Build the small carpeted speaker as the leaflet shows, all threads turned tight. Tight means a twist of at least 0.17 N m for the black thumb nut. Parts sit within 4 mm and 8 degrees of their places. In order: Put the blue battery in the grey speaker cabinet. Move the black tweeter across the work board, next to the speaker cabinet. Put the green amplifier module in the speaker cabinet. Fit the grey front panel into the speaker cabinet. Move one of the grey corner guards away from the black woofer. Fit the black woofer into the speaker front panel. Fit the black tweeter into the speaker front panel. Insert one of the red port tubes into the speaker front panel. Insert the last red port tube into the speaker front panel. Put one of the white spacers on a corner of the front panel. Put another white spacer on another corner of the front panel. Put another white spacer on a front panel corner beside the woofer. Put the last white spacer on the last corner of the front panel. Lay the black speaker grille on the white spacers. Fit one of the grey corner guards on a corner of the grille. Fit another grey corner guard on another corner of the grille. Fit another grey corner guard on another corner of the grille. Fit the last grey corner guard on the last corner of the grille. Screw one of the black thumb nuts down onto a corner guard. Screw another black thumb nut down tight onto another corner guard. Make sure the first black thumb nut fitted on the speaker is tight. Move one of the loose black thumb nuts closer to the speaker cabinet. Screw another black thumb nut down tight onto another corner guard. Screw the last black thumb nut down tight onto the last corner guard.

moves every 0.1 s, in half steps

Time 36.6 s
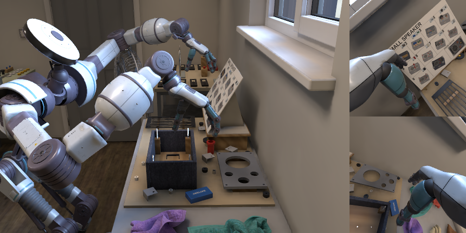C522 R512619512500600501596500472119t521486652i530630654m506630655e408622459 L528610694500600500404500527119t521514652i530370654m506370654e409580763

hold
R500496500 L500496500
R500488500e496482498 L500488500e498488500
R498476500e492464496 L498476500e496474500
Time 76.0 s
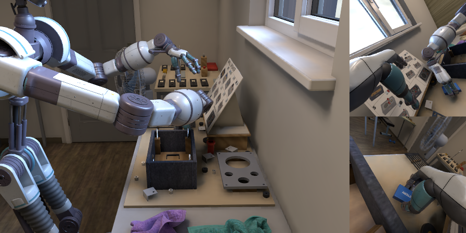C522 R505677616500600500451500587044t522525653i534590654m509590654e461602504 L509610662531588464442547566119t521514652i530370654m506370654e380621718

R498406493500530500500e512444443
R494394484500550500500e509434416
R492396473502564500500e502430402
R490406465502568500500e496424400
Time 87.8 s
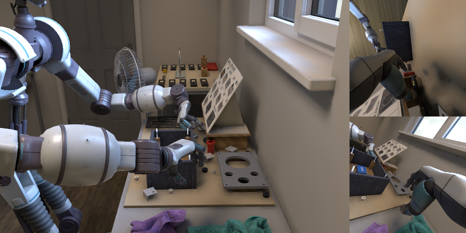C522 R507641478532588534560453565062t521517653i534599654m509600655e377574398 L524671618573553457551501586050t522490654i522394655m509446593e392652684

L533524473
R502500499 L534526478
L532524479
L529520482
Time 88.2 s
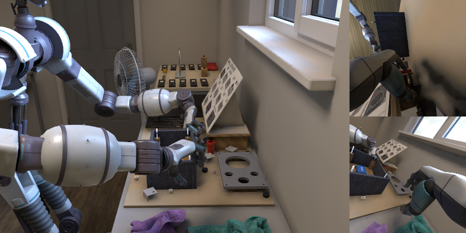C522 R507641478532588534560453565062t521517653i534599654m509600655e377574398 L531676613572553456552500586050t522490654i522394655m509446593e399653678

L519510490
L505506495
hold
hold
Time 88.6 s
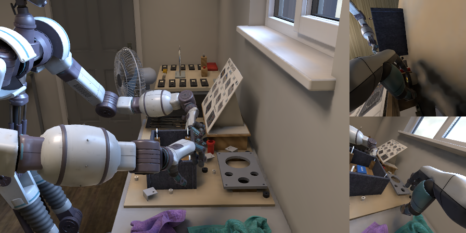C522 R507641478532588534560453565062t521517653i534599654m509600655e377574398 L533677612573553457551500586050t522490654i522394655m509446593e401653676

Lt500499500i500501500
Lt500496500i500504500
hold
Lt500496500i500504500
Lt500496500i500504500
Li500504500
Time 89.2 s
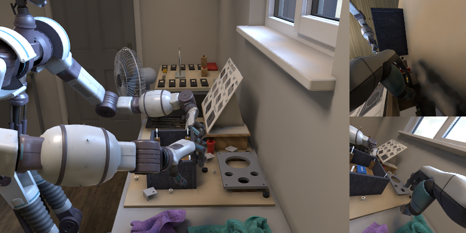C522 R507641478532588534560453565062t521517653i534599654m509600655e377574398 L533677612573553457551500586043t522486654i522399655m509446593e401653676

Lt500497500i500505500
Lt500496500i500505500
Li500505500
Lt499496500i500506500
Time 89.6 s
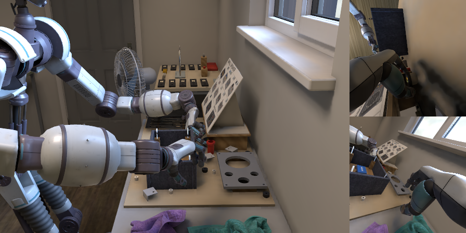C522 R507641478532588534560453565062t521517653i534599654m509600655e377574398 L533677612573553457551500586035t522481654i522406655m509446593e401653676

Lt499496500i500506500
Lt500498499i500503499
L497498503t501494499i501506499m500500498
L480492514t501489498i501510498m500501496
